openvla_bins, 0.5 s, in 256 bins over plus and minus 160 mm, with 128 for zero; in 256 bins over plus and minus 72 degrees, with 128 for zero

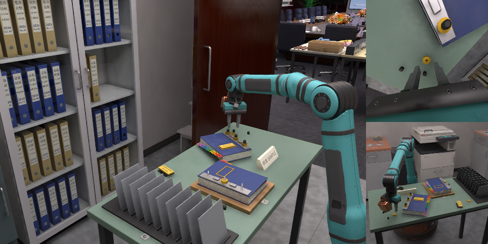R 261 17 1644, 0 93 38, -99 5 -12, 35. Base. Camera 695, 0 -93 -38

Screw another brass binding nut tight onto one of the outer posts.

128 157 137 128 128 128 81 128 128 128
